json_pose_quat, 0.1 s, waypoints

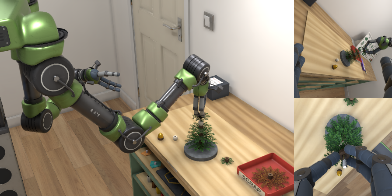R 653 -108 199, 0 -1 -100, -71 -70 1, 7, tips 0 -14 145, 12 11 147, -12 11 147. L 448 288 222, 81 -54 -22, -19 -61 77, 126, tips 0 75 145, 12 -74 147, -12 -74 147. Base. Camera -57 -1266 1005, 34 81 -48, 91 -41 -6
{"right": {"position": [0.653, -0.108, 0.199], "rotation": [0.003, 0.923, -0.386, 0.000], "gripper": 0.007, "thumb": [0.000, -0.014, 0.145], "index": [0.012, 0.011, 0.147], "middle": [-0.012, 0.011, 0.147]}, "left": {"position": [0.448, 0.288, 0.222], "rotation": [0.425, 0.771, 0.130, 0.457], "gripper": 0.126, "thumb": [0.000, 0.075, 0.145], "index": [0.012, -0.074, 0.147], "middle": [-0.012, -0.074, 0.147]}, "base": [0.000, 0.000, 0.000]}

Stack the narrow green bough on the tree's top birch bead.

{"right": {"position": [0.653, -0.108, 0.184], "rotation": [0.002, 0.923, -0.386, 0.001], "gripper": 0.020, "thumb": [0.000, -0.021, 0.145], "index": [0.012, 0.019, 0.147], "middle": [-0.012, 0.020, 0.147]}, "left": {"position": [0.448, 0.289, 0.222], "rotation": [0.424, 0.771, 0.129, 0.457]}}
